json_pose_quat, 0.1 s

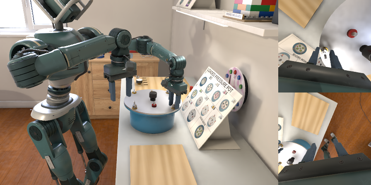R 444 -202 294, 0 0 -100, -51 -86 0, 58. L 583 90 150, -1 1 -100, -80 60 1, 34. Base. Camera 787 -902 635, -33 86 -39, 93 37 1
{"right": {"position": [0.444, -0.202, 0.294], "rotation": [0.001, -0.965, 0.263, 0.002], "gripper": 0.058}, "left": {"position": [0.583, 0.090, 0.150], "rotation": [0.001, 0.445, -0.896, -0.005], "gripper": 0.034}, "base": [0.000, 0.000, 0.000]}

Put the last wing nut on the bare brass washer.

{"left": {"position": [0.583, 0.092, 0.170], "rotation": [0.000, 0.445, -0.896, -0.004]}}
